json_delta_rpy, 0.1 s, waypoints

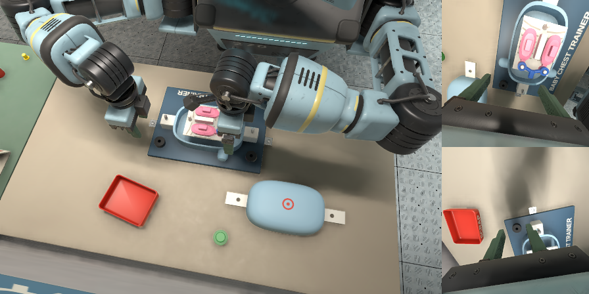R 410 -284 112, 1 0 -100, -100 1 -1, 44. L 389 -59 112, 0 1 -100, -100 1 0, 100. Base. Camera 692 -25 741, -37 -8 -92, -17 99 -2

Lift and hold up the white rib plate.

{"right": {"position": {"x": -18.2, "y": -36.5, "z": 0.0}, "rotation": {"roll": -0.1, "pitch": 0.2, "yaw": 0.1}}, "left": {"position": {"x": -21.7, "y": -42.8, "z": -1.0}, "rotation": {"roll": -0.1, "pitch": -0.2, "yaw": 0.4}}, "base": {"forward": -0.7, "left": 0.3, "turn_left": 0.0}}
